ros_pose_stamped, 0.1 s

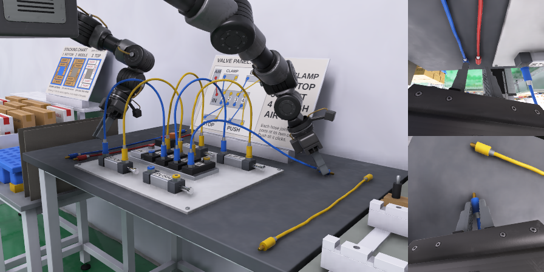R 688 -468 11, 32 -40 -86, -78 -63 0, 14. L 346 133 63, -61 3 -79, -23 -96 15, 30. Camera -284 -935 345, 70 67 -23, 69 -72 1
right_pose: {position: {x: 0.6880, y: -0.4679, z: 0.0108}, orientation: {x: 0.870, y: -0.415, z: 0.239, w: 0.114}}
right_gripper: {position: 0.0141}
left_pose: {position: {x: 0.3460, y: 0.1327, z: 0.0626}, orientation: {x: 0.936, y: -0.135, z: -0.323, w: 0.031}}
left_gripper: {position: 0.0295}

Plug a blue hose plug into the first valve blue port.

right_pose: {position: {x: 0.6879, y: -0.4680, z: 0.0098}, orientation: {x: 0.871, y: -0.415, z: 0.239, w: 0.114}}
right_gripper: {position: 0.0000}
left_pose: {position: {x: 0.3221, y: 0.1554, z: 0.0597}, orientation: {x: 0.919, y: -0.068, z: -0.389, w: -0.008}}
